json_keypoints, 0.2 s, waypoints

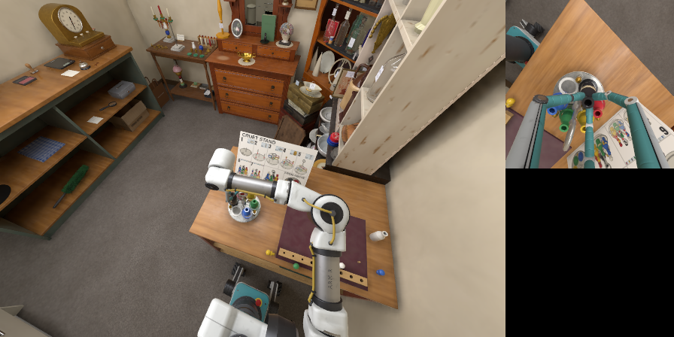R 484 250 952, 3 0 -100, 97 25 2, 15, tips 0 -17 198, 10 5 199, -12 6 199. Base. Camera 196 25 1726, 51 20 -84, 37 -93 0
{"arm": {"points": [481.0, 249.9, 1072.3, 467.3, 245.3, 951.9, 501.0, 254.0, 952.8], "thumb": [0.0, -16.9, 198.3], "index": [9.8, 5.3, 198.8], "middle": [-12.0, 6.0, 199.1]}, "base": [0.0, 0.0, 0.000]}

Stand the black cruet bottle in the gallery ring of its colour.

{"arm": {"points": [484.4, 250.3, 1045.2, 474.2, 247.2, 925.2, 494.7, 252.5, 925.2], "thumb": [0.0, 2.2, 191.3], "index": [-11.2, -10.7, 187.8], "middle": [13.1, -12.0, 186.1]}, "base": [-0.1, -0.3, 0.000]}
